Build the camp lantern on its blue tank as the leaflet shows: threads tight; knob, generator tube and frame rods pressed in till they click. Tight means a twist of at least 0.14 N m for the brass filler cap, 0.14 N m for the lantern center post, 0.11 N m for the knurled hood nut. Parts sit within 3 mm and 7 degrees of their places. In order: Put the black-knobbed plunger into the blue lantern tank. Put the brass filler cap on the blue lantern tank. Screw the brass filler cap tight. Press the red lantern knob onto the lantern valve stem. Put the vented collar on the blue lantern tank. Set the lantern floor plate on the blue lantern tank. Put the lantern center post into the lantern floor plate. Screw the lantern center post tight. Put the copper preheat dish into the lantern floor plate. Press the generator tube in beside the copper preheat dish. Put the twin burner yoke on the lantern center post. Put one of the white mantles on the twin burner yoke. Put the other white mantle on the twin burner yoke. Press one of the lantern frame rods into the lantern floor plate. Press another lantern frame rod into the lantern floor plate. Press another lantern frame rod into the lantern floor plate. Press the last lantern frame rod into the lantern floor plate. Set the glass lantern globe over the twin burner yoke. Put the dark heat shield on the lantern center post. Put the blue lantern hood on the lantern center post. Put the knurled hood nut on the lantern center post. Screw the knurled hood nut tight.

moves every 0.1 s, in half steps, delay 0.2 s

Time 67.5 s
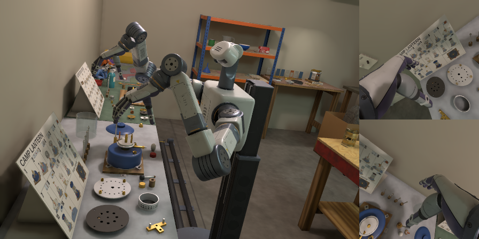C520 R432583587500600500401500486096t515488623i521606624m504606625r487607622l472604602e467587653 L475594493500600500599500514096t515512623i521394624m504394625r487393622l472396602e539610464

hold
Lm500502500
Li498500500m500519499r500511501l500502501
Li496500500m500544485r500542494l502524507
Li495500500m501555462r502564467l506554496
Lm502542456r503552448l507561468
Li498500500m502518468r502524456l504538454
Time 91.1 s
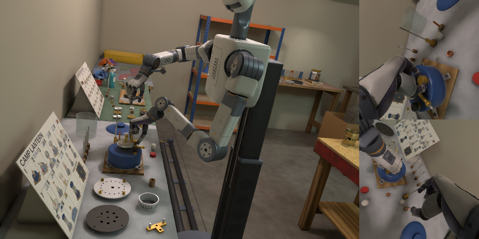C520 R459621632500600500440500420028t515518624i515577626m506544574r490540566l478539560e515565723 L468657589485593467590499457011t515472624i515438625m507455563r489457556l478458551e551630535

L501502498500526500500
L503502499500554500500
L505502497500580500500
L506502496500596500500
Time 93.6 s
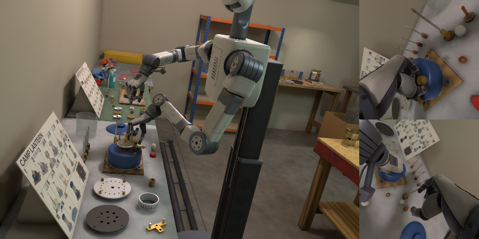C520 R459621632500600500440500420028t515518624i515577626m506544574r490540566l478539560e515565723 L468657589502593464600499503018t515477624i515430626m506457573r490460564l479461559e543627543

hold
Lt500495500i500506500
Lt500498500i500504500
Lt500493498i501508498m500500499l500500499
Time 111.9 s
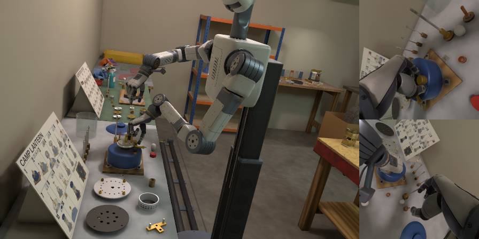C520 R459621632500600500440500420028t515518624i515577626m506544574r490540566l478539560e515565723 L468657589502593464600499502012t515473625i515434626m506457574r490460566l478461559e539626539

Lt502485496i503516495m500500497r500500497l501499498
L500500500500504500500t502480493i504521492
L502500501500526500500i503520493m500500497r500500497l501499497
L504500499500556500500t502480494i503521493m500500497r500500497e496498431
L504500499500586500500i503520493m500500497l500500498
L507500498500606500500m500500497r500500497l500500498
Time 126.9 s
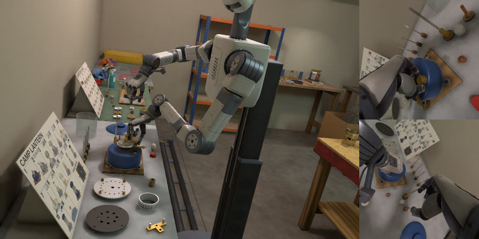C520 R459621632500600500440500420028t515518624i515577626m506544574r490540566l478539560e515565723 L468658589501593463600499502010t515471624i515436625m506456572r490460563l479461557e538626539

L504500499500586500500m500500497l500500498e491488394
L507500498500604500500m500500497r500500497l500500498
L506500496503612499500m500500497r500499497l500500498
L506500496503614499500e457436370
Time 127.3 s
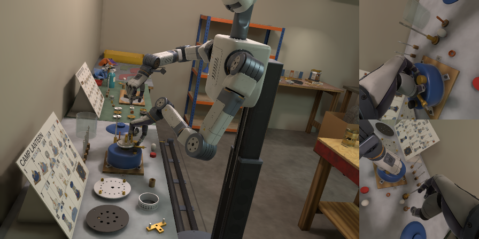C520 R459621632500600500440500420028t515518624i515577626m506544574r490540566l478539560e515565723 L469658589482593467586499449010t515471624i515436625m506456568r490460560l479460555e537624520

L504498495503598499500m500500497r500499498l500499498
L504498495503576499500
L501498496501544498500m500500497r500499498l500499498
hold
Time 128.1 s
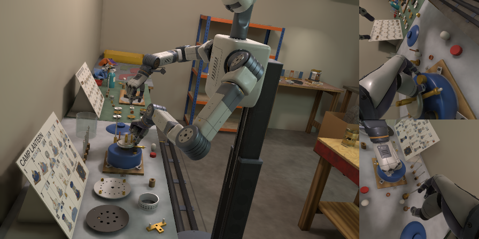C520 R459621632500600500440500420028t515518624i515577626m506544574r490540566l478539560e515565723 L469658588465593489527499404010t516471624i515436625m507456563r490458556l478459551e526609497

L501500503500490500500t500501500i500499500m500501501r501501500l500501501
L501500503500470500500t500503500i500497500
L499500504500444500500t500504500i500496500
L496500505500416500500
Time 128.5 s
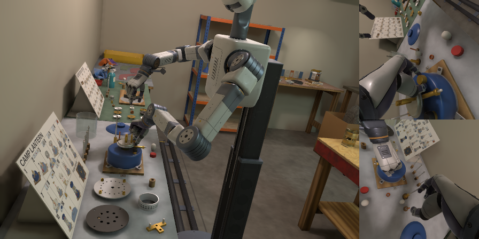C520 R459621632500600500440500420028t515518624i515577626m506544574r490540566l478539560e515565723 L469658589466593486536499407013t516473624i515433626m507456563r491458556l478459552e529612499

L496500507500398500500e543564611
L494500506500386500500i500499500m500501505r499501502l501501503e534554632
L492498504497388501500m500501507r499501506e521536638
L495500503497402501500t499500500m500501507r499501505
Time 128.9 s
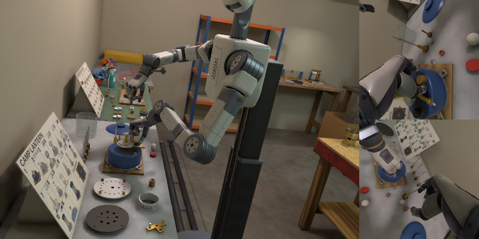C520 R459621632500600500440500420028t515518624i515577626m506544574r490540566l478539560e515565723 L468658589483594469586499449017t516476624i515431626m507456564r491459556l478460552e537624519

L497500501497424501500m500500503r500499505l501501505
L497500501497456501500t499500500m500500502r500500505
Lm500500502
Lr500500502
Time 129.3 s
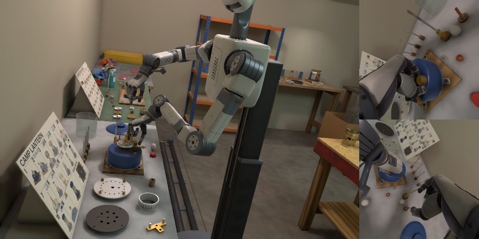C520 R459621632500600500440500420028t515518624i515577626m506544574r490540566l478539560e515565723 L468658589502593464600499502017t515476624i515430626m507457571r490459563l479461558e539626539

Lm500500502r500500501l500500501
Lt500495500i500506500m500499502
L500500500
Lt500495500i500506500
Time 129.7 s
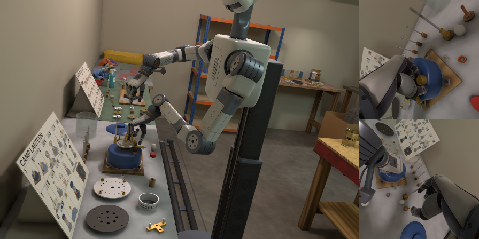C520 R459621632500600500440500420028t515518624i515577626m506544574r490540566l478539560e515565723 L468658589502593464600499503016t515475624i515431626m507457573r490460566l479461559e539626539

Lt500500499i500504500
Lt501492498i501509498m500500499
Lt501485496i502516495m500500497r500500497l501499498
L500500500500504500500t502479494i504521492
L502500501500526500500m500500497r500500497l501500497
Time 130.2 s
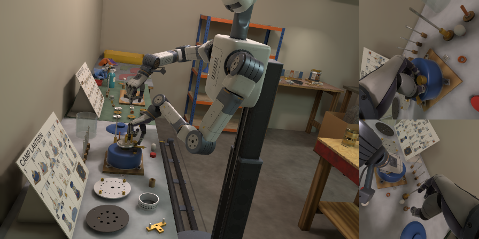C520 R459621632500600500440500420028t515518624i515577626m506544574r490540566l478539560e515565723 L468658589502593464600499503011t515472624i515436626m507457573r490459565l479461559e539626539

L504500499500556500500t502479494i503520493m500500497r500500497l500500497e496496429
L507500498500586500500t502478493m500500497
L507500498501606498500m500500497r500500497l500500498
L508500496501614498500m500500497r500500497l500499498e472456364
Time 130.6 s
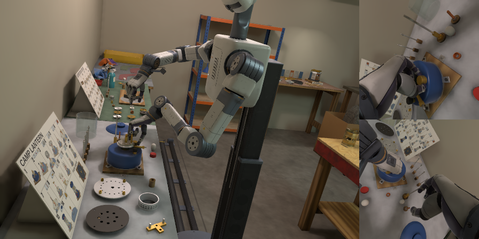C520 R459621632500600500440500420028t515518624i515577626m506544574r490540566l478539560e515565723 L468658589489593465594499467010t515472624i515437626m507456569r490460561l479461555e538625527

L506500494503612499500
L504500493503598499500t501480494m500500497r500499497l500499498
L502500494503576499500
L501500496503542499500
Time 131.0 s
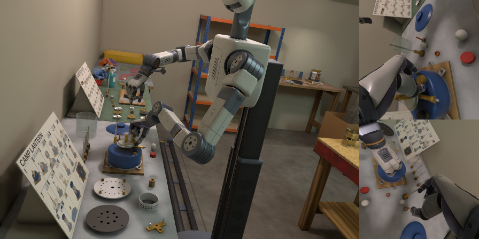C520 R459621632500600500440500420028t515518624i515577626m506544574r490540566l478539560e515565723 L469658589468593482545498411010t516471624i515436626m507456566r490459558l479460553e531615502

Lm500499498r499499499l500499499
L500500500500504500500
hold
L500500500500500500500i504521492r500499499l500499499
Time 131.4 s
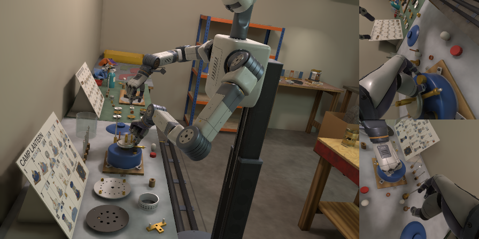C520 R459621632500600500440500420028t515518624i515577626m506544574r490540566l478539560e515565723 L469658589465593489527499404010t516471624i515436626m507455563r490458557l478459552e527610497

Lt500485496i503516495l500500499
L500500500500496500500t500495499i501506499l501500500
L500500500500490500500t500501500i499499500r500501501l500501501
L499500502500470500500t500503500i499497500l500500501
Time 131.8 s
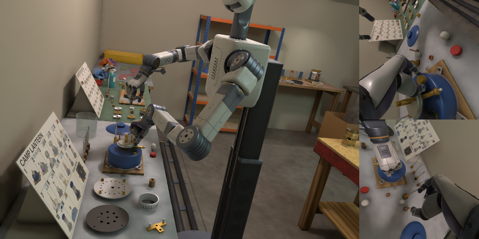C520 R459621632500600500440500420028t515518624i515577626m506544574r490540566l478539560e515565723 L469658589465593489528499404011t516472624i516436626m507455563r490457556l478458551e527610497

L499500504500444500500t500505500i499495500
L496500505500416500500t500505500i500495499m500501505r500501504l500500502e542560582
L494500506500396500500t500502500m500501504l501502505
L492498506500386500500i501499500m499500506l501501504
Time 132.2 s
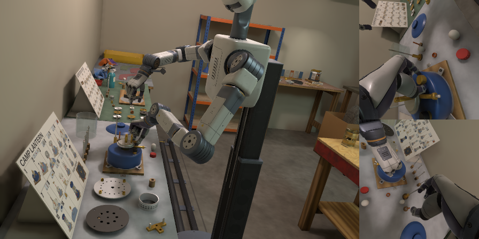C520 R459621632500600500440500420028t515518624i515577626m506544574r490540566l478539560e515565723 L469658589472593478560499420018t516476624i514431626m507456564r490459558l478458552e534618507

L494498506497388501500m499500506r500500505
L494498504497402501500i500501500m499500506l500500502e508516621
L496498501497424501500m500500502r500500504
L496500499497456501500m500500502l500500502
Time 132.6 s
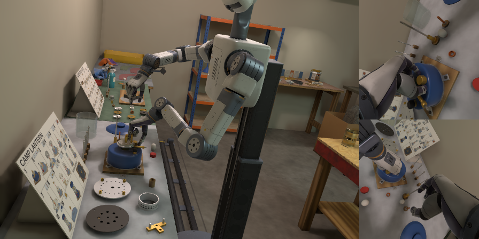C520 R459621632500600500440500420028t515518624i515577626m506544574r490540566l478539560e515565723 L468658589495593465599499483019t516477624i515429626m506456572r490460564l478460557e539626533

L500500500m500500502
Lr500500501l501500501
hold
L500500500500500500500t500495500i500505500l501501501
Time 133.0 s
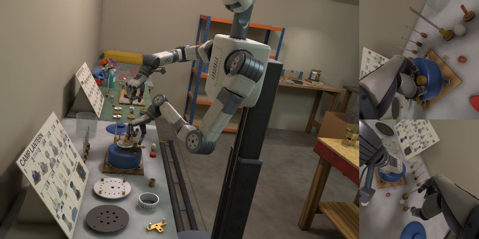C520 R459621632500600500440500420028t515518624i515577626m506544574r490540566l478539560e515565723 L468658589502593464600499503018t516477624i515430625m506457574r490459565l478460558e539626539

hold
Lt499495500i500505500
Lt499498500i500505500
Lt500499500i500501500
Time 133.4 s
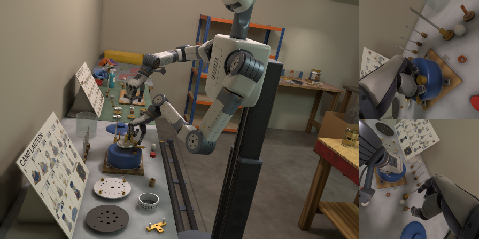C520 R459621632500600500440500420028t515518624i515577626m506544574r490540566l478539560e515565723 L468658589502593464600499503013t515473625i515434626m506457574r490460566l479461559e539626539

Lt501492498i501508498m500500499r500500499l500500499
Lt501484495i502515495m500500497r500500497l500500497
Lt502479493i503520493
L500500500500504500500m500500497r500500497
L502500501500528500500i503520493m500500497r500500497l501499498
L502500501500556500500m500500497l501499498
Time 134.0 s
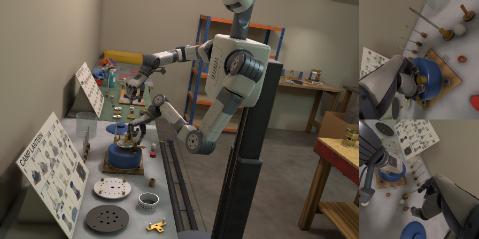C520 R459621632500600500440500420028t515518624i515577626m506544574r490540566l478539560e515565723 L468658589502593463600499502010t515471624i515436625m506456571r490460563l479461557e539626539

L504500499500584500500m500500497r500500497l501499498e493490396
L505500497500604500500m500500497r500500497l500500498
L506500496501616498500
L506500496503616499500m500500497r500499497l500500498
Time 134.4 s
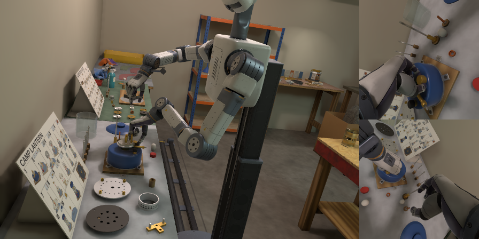C520 R459621632500600500440500420028t515518624i515577626m506544574r490540566l478539560e515565723 L469658589482593467587499450010t516471624i515436625m506456568r490460560l479460554e537624520

L506500496503598499500e450430392
L504500495503574499500t500480494m500500497l500499498
L501500498503544499500
L500500500503516499500m500499498r499499499
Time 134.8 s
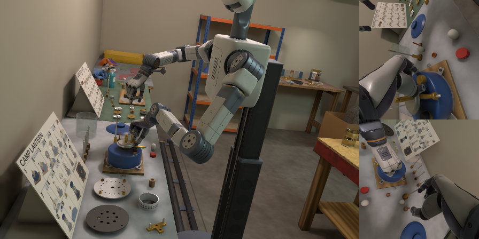C520 R459621632500600500440500420028t515518624i515577626m506544574r490540566l478539560e515565723 L469658589465593486534499406010t516471624i515436625m506456564r490459557l479459552e528612499

hold
L500500500
Lt500485496i502515496r500499499
L500500500500496500500t500495499i501505499r501500500
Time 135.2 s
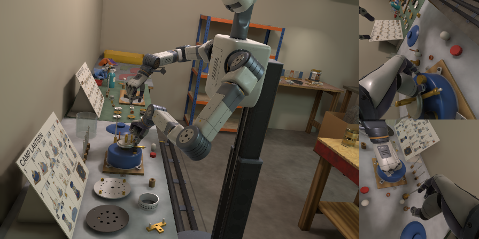C520 R459621632500600500440500420028t515518624i515577626m506544574r490540566l478539560e515565723 L469658589465593490527499404010t516471624i515436625m506455562r490458556l478459551e527610497

L500500500500490500500t500501500i500499500
L499500502498470499500t500503500i500497500r500501500
L499500504498444499500t500504500i500496500
L496500507500416500500
L494500506500396500500
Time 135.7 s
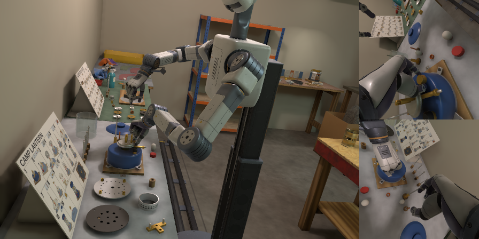C520 R459621632500600500440500420028t515518624i515577626m506544574r490540566l478539560e515565723 L469658589467593484541499409014t515473624i515433626m506455562r490459556l478459551e531615502

L494500506499388502500t500501500m500501505r500501504l501502502e536552632
L494498504497388501500m500501506r500501503l500502505e520534635
L495498503497404501500m500500506r500501507l500501504
L496500501497426501500m500499504l500500503e492502586
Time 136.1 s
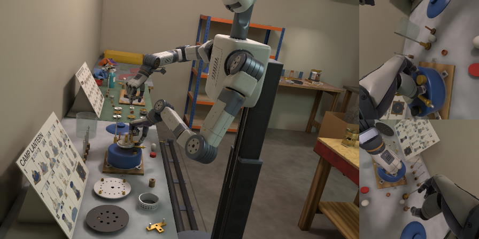C520 R459621632500600500440500420028t515518624i515577626m506544574r490540566l478539560e515565723 L468658589486593467591499459017t516476624i515431626m506456565r490460558l479460552e539626527

L498500499497458501500m500499504
L498498499m500500502r500500502l500500502
Lm500500502r500500502
L500500500500500500500m500500502l500500502
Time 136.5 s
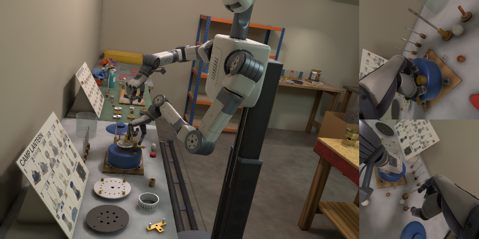C520 R459621632500600500440500420028t515518624i515577626m506544574r490540566l478539560e515565723 L468658589502593464600499502018t516476624i515430626m506456571r490460564l478460556e538626538

Lt499495500i500506500m500501503l501500503
hold
Li500506500
Lt500499500
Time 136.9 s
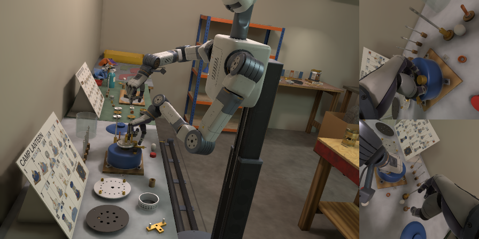C520 R459621632500600500440500420028t515518624i515577626m506544574r490540566l478539560e515565723 L468658589502593464600499503014t515474624i515433626m507456573r490460566l479461559e538626539

Lt501486496i502515495m500500499r500499499l500500499
Lt503473491i505527489m500500497r500500497l500500497
L500500500500504500500t504464484i507535482
L502500501500526500500i505534483m500500497r500500497l501500497
L505500504500556500500t506464484i501534483m500500497r500500497l501499498e496496431
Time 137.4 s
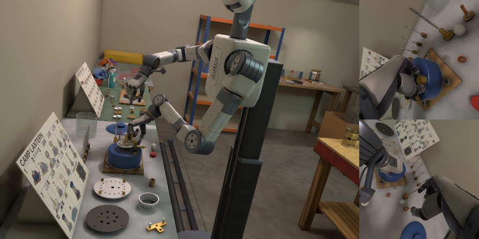C520 R459621632500600500440500420028t515518624i515577626m506544574r490540566l478539560e515565723 L468658589502593463600499503010t514472624i520437626m507457572r490460564l479460558e538626538

L506500500500586500500i505534483m500500497l501499498
L508500496500606500500t507464484m500500497r500500497l500500498
L506500496501614498500
L506500496501612498500t506465484m500500497r500499497l500500498e454434373
